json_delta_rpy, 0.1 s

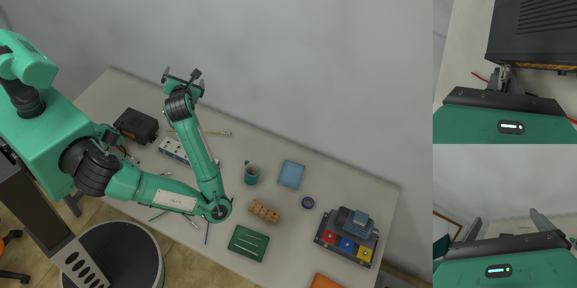R 495 -182 1518, 71 63 -31, 54 -77 -34, 110. L 417 303 846, 40 56 -73, 22 -83 -52, 25. Base. Camera -119 -868 2388, 45 39 -81, 68 -74 2

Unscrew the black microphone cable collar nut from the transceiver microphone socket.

{"right": {"position": {"x": 0.0, "y": -0.4, "z": -0.1}}, "left": {"position": {"x": 0.4, "y": -0.7, "z": 0.4}, "rotation": {"roll": 6.2, "pitch": 1.8, "yaw": 0.1}}}
